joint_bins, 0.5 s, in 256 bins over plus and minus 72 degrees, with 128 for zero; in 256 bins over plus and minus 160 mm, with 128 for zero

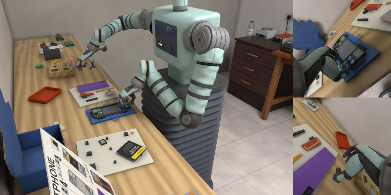R joints 7 79 -15 134 66 -77 76, 388 -330 100, -1 0 -100, 100 0 -1, 25, tips 13 13 91, 14 64 92, 5 37 62. L joints 18 12 -58 129 36 -138 110, 298 16 27, 0 0 -100, -100 1 0, 5, tips 15 -27 90, 15 -50 91, 5 -37 54. Torso joints 289. Base. Camera 625 878 585, -39 -78 -49, -89 45 -1

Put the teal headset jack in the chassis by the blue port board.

128 128 128 128 128 128 128 78 128 128 128 128 128 128 128 128 128 130 136 126 130 126 144 127 1 128 128 128 128 128 128 128 128 128 128 128 128 128
